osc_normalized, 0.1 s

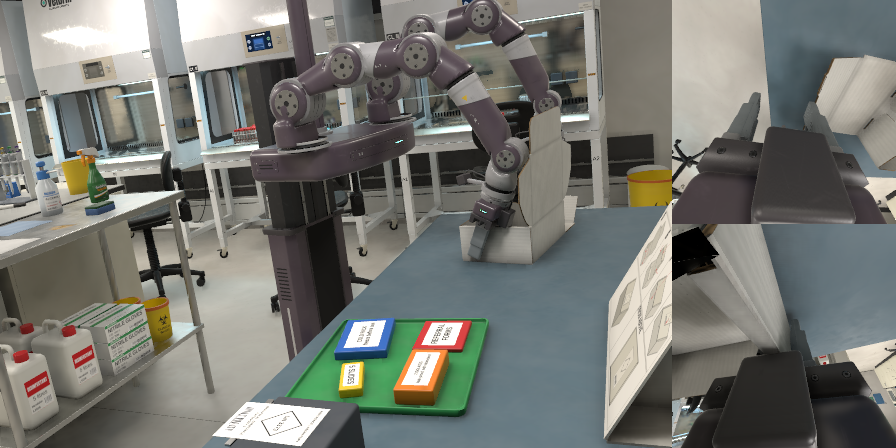R 430 -97 26, -39 -3 -92, 2 -100 2, 20. L 449 318 63, 0 1 -100, 6 -100 -1, 64. Base. Camera 1085 -1358 461, -62 75 -23, 78 60 -14

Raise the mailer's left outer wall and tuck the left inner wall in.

[0.000, 0.000, 0.000, 0.000, 0.000, 0.000, 0.57, -0.002, 0.057, -0.023, 0.000, 0.000, 0.000, -0.41, 0.000, 0.000, 0.000]
